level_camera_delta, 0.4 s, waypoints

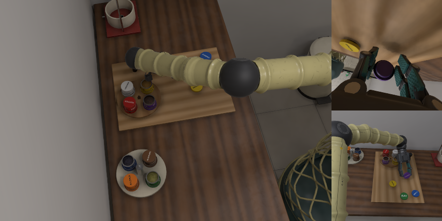R -18 1288 949, 66 69 30, -41 0 91, 49. Base. Camera 1341, -4 87 50, 100 5 0

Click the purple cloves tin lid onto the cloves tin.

R501503500500500500494 B500500500
